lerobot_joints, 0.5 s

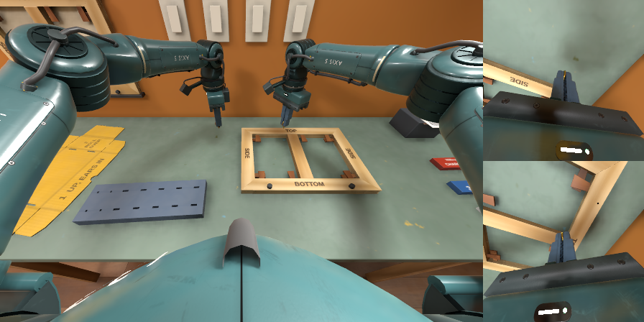R joints 102 18 -109 56 -72 84 -89, 604 -155 891, 1 0 -100, 84 55 0, 3. L joints 105 5 -122 47 -57 80 137, 607 83 889, 0 -1 -100, 98 21 0, 3. Torso joints 291. Base. Head 0 47. Camera 109 0 1218, 68 0 -73, 0 -100 0
{"right_j1.pos": 102.1, "right_j2.pos": 18.3, "right_j3.pos": -108.9, "right_j4.pos": 55.6, "right_j5.pos": -72.4, "right_j6.pos": 84.2, "right_j7.pos": -88.7, "right_grip.pos": 2, "left_j1.pos": 105.5, "left_j2.pos": 5.1, "left_j3.pos": -121.7, "left_j4.pos": 46.8, "left_j5.pos": -57.0, "left_j6.pos": 79.5, "left_j7.pos": 136.7, "left_grip.pos": 2, "t1.pos": 290.7, "forward.pos": 0.0, "left.pos": 0.0, "turn_left.pos": 0.0, "pan.pos": 0.0, "tilt.pos": 47.1}

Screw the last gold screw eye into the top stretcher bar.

{"right_j1.pos": 102.1, "right_j2.pos": 18.3, "right_j3.pos": -108.9, "right_j4.pos": 55.7, "right_j5.pos": -72.4, "right_j6.pos": 84.2, "right_j7.pos": -88.6, "right_grip.pos": 0, "left_j1.pos": 105.5, "left_j2.pos": 5.2, "left_j3.pos": -121.7, "left_j4.pos": 47.0, "left_j5.pos": -57.0, "left_j6.pos": 79.5, "left_j7.pos": 136.7, "left_grip.pos": 0, "t1.pos": 290.7, "forward.pos": 24.3, "left.pos": -80.5, "turn_left.pos": 0.0, "pan.pos": 0.0, "tilt.pos": 47.0}
